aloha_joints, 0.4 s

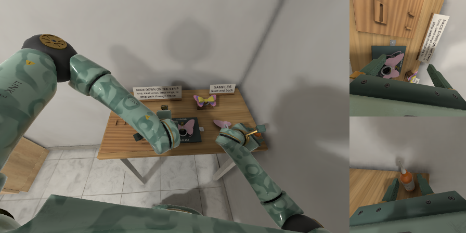R joints 17 17 -34 101 0 -124 -52, 470 -312 35, 44 -76 -48, -86 -50 0, 48. L joints 99 14 -125 124 70 -109 78, 444 84 109, 69 12 -71, 70 13 70, 110. Torso joints 337. Base. Head 7 53. Camera 140 9 560, 60 7 -80, 12 -99 0
[1.727, 0.253, -2.178, 2.158, 1.219, -1.898, 1.370, 1.00, 0.293, 0.297, -0.601, 1.759, 0.008, -2.159, -0.902, 0.44, 0.337, 0.000, 0.000, 0.000, 0.123, 0.927]

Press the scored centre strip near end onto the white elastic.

[1.727, 0.253, -2.178, 2.158, 1.219, -1.898, 1.370, 1.00, 0.297, 0.304, -0.603, 1.746, 0.010, -2.143, -0.901, 0.44, 0.337, 0.000, 0.000, 0.000, 0.121, 0.926]
